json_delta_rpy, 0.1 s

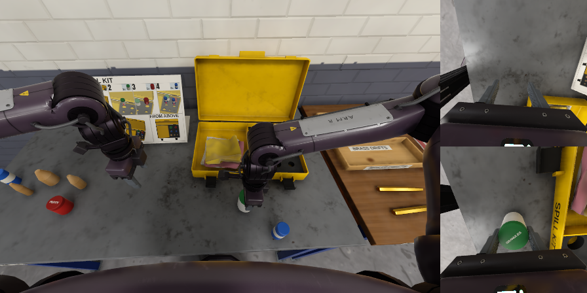R 351 -94 76, 0 0 -100, 100 -2 0, 55. L 388 246 173, 0 0 -100, 100 -2 0, 60. Base. Head 0 52. Camera 132 1 637, 62 0 -79, 0 -100 0

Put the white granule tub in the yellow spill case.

{"right": {"position": {"x": 2.3, "y": -0.2, "z": 15.0}, "grip": 0.46}}
